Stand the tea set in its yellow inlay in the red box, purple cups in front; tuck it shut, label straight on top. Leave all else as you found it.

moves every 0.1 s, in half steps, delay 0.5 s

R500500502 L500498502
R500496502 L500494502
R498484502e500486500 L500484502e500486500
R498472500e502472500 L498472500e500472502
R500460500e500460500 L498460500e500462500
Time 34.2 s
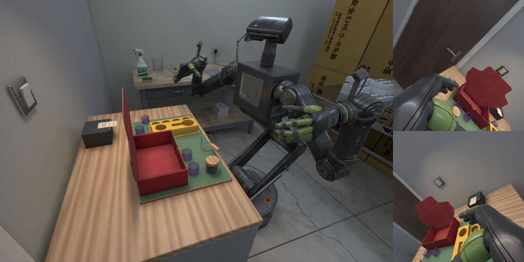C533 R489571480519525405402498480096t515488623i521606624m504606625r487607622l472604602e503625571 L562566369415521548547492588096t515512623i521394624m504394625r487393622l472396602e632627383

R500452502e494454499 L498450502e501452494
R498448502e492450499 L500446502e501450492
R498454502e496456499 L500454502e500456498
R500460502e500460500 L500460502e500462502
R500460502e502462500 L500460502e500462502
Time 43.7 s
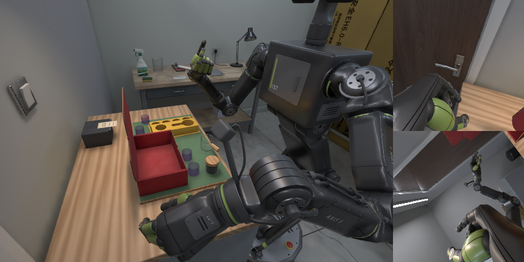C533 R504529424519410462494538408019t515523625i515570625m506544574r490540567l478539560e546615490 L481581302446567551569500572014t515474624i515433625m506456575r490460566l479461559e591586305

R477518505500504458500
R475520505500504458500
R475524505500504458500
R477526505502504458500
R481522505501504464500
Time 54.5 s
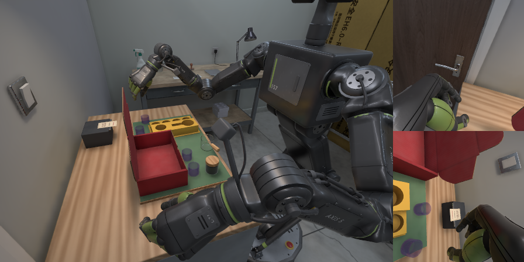C533 R436586449461589523455504411019t515523625i515570625m506544574r490540566l478539560e513589486 L481581302446567551569500573014t515474624i515433625m506456575r490460566l479461559e591586305

R551522493497470477500e501484535
R552518491495470479500e501482535
R552512489493468481500e501480533
R550508489490468482500e500480528
R548506489488470482500e501482524
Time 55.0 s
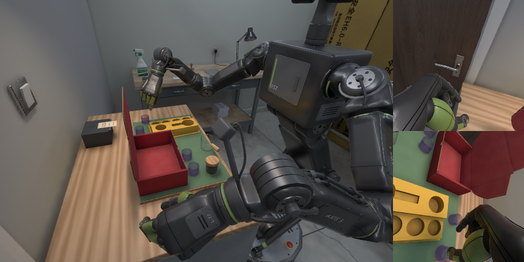C533 R449595448476595522479517404019t515523625i515570625m506544574r490540566l478539560e514588493 L481581302446567551569500572014t515474624i515433625m506456575r490460566l479461559e591586305

R546502488486470484500e500492514
R542498490486472486500e501496508
R531498492490480488500e499496504
R519498497495488493500e498494502
R510498497496494497500e498496502
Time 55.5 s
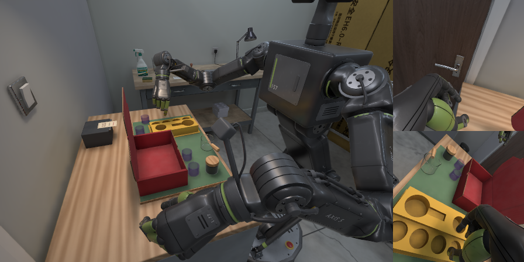C533 R465600445491599511515512402019t515523625i515570625m506544574r490540566l478539560e515583502 L481581302446567551569500572014t515474624i515433625m506456575r490460566l479461559e591586305

hold
hold
R502498502
hold
R500496498498500500500
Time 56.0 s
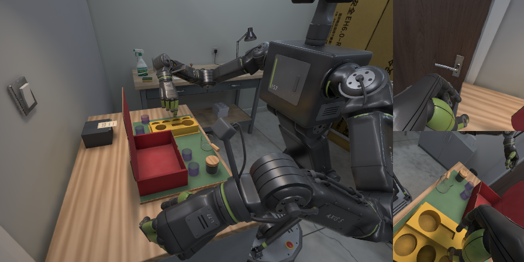C533 R474601442500600501535501406019t515523625i515570625m506544574r490540566l478539560e515581506 L481581302446567551569500573014t515474624i515433625m506456575r490460566l479461559e591586305

R499492490494498503500
R497484477485494506500e496496497
R497476467477492509500e496492499
R494466457468492512500e496492499
R491456446462490515500e494492499
R488444442455490518500e494492499
R487430438449494521500e494490499
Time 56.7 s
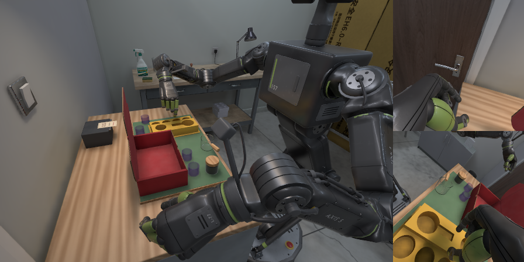C533 R474600441499600498535499407019t515523625i515570625m506544574r490540566l478539560e515581506 L481581302446567551569500573014t515474624i515433625m506456575r490460566l479461559e591586305

R483416437444496522500e494490499
R480404441440500522500e494490499
R473392446438506524500e494488501
R466382457438514524500e494486501
R460380470438522522500e494486501
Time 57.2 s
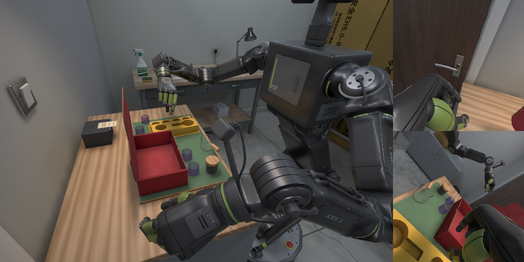C533 R472591428491595471544478413019t515523625i515570625m506544574r490540566l478539560e514579506 L481581302446567551569500573014t515474624i515433625m506456575r490460566l479461559e591586305

R450380485441528518500e496488501
R439386500445534515500e494488499
R431398515450542509500e494488499
R425412528459546502500e496488499
R424432538466548497500e494486499
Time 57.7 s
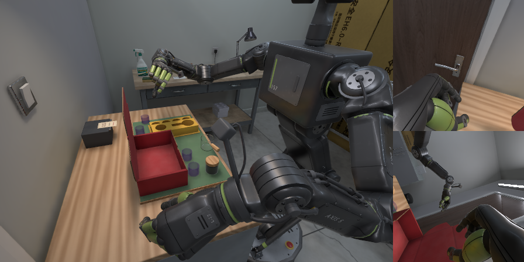C533 R463561409470558424552443436019t515523625i515570625m506544574r490540566l478539560e512575506 L481581302446567551569500573014t515474624i515433625m506456575r490460566l479461559e591586305

R423452546475550492500e496488501
R424474550484550486500e496490499
R431490549490548482500e494490497
R439508548497544479500e496490499
R447522545503540476500e496490499
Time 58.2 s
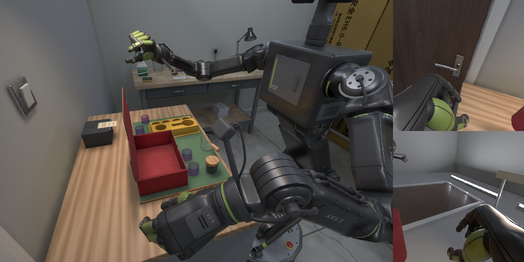C533 R444531409438515423539421453019t515523625i515570625m506544574r490540566l478539560e510571507 L481581302446567551569500573014t515474624i515433625m506456575r490460566l479461559e591586305

R458528541507534477500e496492497
R469534534509528477500e496492497
R478532529509522479500e496492497
R486528524509516481500e498494500
R491524519508512485500e498494500
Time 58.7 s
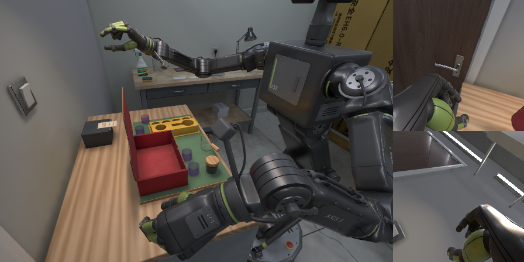C533 R422525423412517455506412454019t515523625i515570625m506544574r490540566l478539560e509567508 L481581302446567551569500573014t515474624i515433625m506456575r490460566l479461559e591586305

R496518514508510489500e498498498
R499510510505506493500
hold
hold
hold
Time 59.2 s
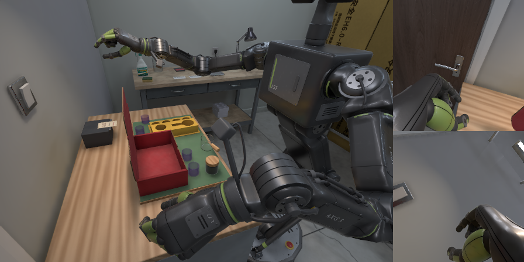C533 R413534432410537478478417449019t515523625i515570625m506544574r490540566l478539560e509565508 L481581302446567551569500573014t515474624i515433625m506456575r490460566l479461559e591586305

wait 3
R504496501
hold
hold
R506506503503500496500
R512518504507502491500
R522532503514502484500
R530542502521500479500
